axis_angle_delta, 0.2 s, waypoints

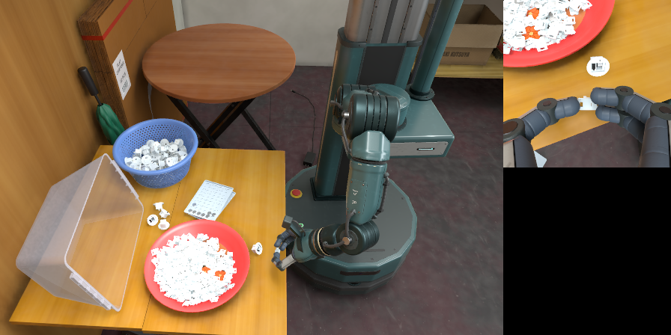R 427 -323 54, -31 -66 -69, -92 38 5, 10, tips 0 -13 108, 10 9 108, -10 13 110. Camera 924 -391 826, -71 2 -70, 3 100 -1

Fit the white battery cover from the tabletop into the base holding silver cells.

position: -2.0 -0.2 -1.2; rotation: -0.41 0.60 0.69 9.4; gripper: 0.0; thumb: 0.0 0.3 -0.2; index: 0.0 0.0 0.0; middle: 0.0 -0.6 -0.3
